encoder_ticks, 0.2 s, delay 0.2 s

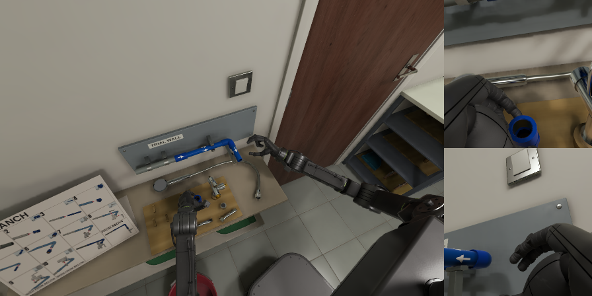R joints 17 28 -26 95 7 8 68, 606 -113 145, 58 78 -23, 62 -25 74, 36, tips 12 15 104, 20 64 105, 6 63 105, -9 34 55, -18 33 50. L joints 33 40 -35 97 48 -55 48, 591 175 51, 5 -50 -86, -100 -9 0, 21, tips 13 -16 104, 13 -63 105, 5 -36 62, -8 -34 55, -18 -33 50. Torso joints 687. Base. Camera 271 270 826, 48 -34 -81, -60 -80 -2
2244,2371,1751,3129,2123,2140,2820,36,12,15,104,20,64,105,6,63,105,-9,34,55,-18,33,50,2429,2509,1645,3147,2598,1417,2591,21,13,-16,104,13,-63,105,5,-36,62,-8,-34,55,-18,-33,50,687,0,0,2048

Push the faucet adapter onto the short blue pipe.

2245,2371,1751,3128,2123,2141,2820,36,12,14,104,20,63,105,6,63,105,-9,34,55,-18,33,50,2431,2506,1642,3144,2594,1413,2591,14,13,-22,104,13,-57,105,5,-36,62,-8,-34,55,-18,-33,49,687,0,0,2048
